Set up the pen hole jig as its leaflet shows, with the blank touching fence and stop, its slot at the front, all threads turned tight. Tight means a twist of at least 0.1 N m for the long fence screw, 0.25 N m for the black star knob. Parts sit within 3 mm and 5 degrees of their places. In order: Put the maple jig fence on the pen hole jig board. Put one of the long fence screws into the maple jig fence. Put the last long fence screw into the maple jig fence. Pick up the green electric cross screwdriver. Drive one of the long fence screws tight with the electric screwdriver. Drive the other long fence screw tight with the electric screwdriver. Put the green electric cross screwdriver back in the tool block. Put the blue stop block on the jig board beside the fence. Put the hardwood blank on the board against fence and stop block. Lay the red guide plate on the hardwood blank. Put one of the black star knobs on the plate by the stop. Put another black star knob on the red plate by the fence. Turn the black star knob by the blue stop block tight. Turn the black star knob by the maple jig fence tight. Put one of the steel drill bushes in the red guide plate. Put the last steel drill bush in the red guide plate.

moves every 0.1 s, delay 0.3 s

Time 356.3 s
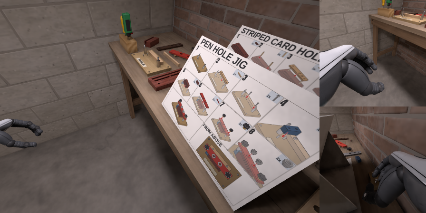C544 R638574338436575520522493597009t518530607i517565608m506544574e628566248 L393604320562577515524499403035t515478624i521429625m504428625e381586220 E500545

R500515499e500526504 L500516500e502523501
R500508499e500518504 L500509499501500500500e501516501
R500501499501500500500
L500499499
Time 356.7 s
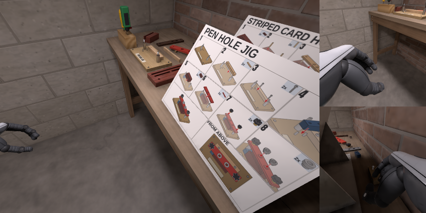C544 R638573333437575520522493597009t518530607i517565608m506544574e628568245 L393603315562577515524499403035t515478624i521429625m504428625e382586216 E500545

hold
hold
hold
R501502503499500497500
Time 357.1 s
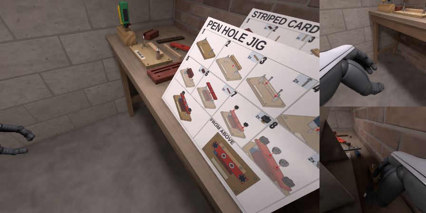C544 R638570331437574521522492597009t518530607i517565608m506544574e628568243 L393601313562577516524500403035t515478624i521429625m504428625e382586214 E500545

R502503507498500493500
R504504512498501487500
R506506515497501483500
R507507517497501481500
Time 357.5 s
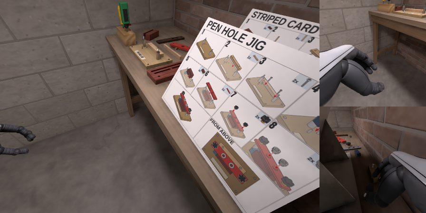C544 R638571331438575520522492597009t518530607i517565608m506544574e628568244 L393601313562577516524500403035t515478624i521429625m504428625e382586214 E500545

R507507518497502480500
R507507518497502480500
R506506517497502481500
R505506513498501485500
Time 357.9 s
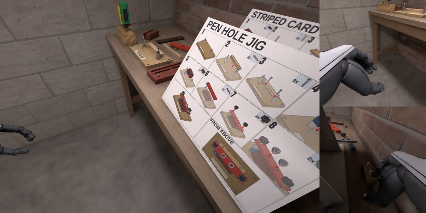C544 R641574337456588517521492597009t518530607i517565608m506544574e629564246 L393601313562577516524500403035t515478624i521429625m504428625e382586214 E500545

R503505509499501490500
R502502505
R501500502500500498500
hold
